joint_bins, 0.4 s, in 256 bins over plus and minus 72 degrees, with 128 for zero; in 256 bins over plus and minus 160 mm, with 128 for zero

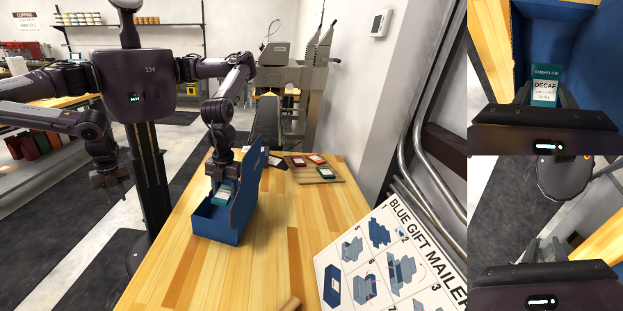R joints 86 58 -108 131 -74 -16 161, 318 -202 94, 0 0 -100, 0 100 0, 30. L joints 98 19 -114 78 -71 12 95, 544 103 130, -1 0 -100, 81 58 -1, 54. Torso joints 847. Base. Camera 1077 -217 596, -74 50 -46, 56 83 0

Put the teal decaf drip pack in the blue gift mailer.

128 128 128 128 128 128 128 69 127 123 128 121 128 130 127 114 128 128 128 128
